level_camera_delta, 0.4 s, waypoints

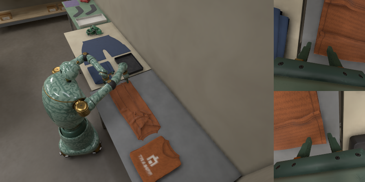R -59 1348 1222, 17 99 -2, -47 10 88, 47. L -229 1344 1137, 23 97 4, 47 -8 -88, 47. Base. Camera 2193, 3 78 63, 100 -4 0

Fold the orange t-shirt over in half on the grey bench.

R499528502500499500500 L502528498500499500500 B500500500
